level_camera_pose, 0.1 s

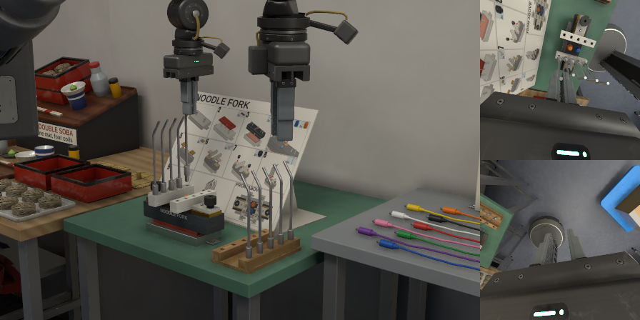R 57 197 968, -1 100 0, 17 0 -99, 28. L -112 274 1570, 0 100 0, -65 0 -76, 4. Base. Camera 549, 0 24 97, 100 0 0
R514549492499600500517500401028 L472569643500600500435500424004 B500500500

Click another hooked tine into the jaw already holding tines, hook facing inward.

L472569643500600500433500426000
